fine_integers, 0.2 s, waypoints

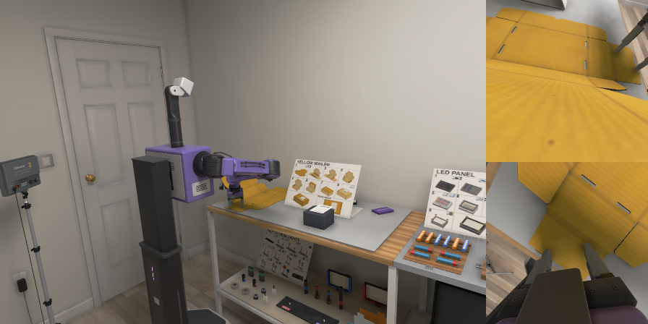R 429 -2 27, 22 22 -95, 71 -71 0, 64. L 601 141 43, 0 -79 -62, -100 1 0, 0. Base. Camera -808 -1256 655, 71 67 -20, 68 -73 -6
42886,-177,2726,-27609,-11440,-4447,6380,60087,14089,4318,16710,-16879,8172,0,0,0,0

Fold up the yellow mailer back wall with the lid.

42912,-196,1812,-27595,-11515,-4378,6400,60201,12533,5735,17479,-17643,7294,10,2,0,-1
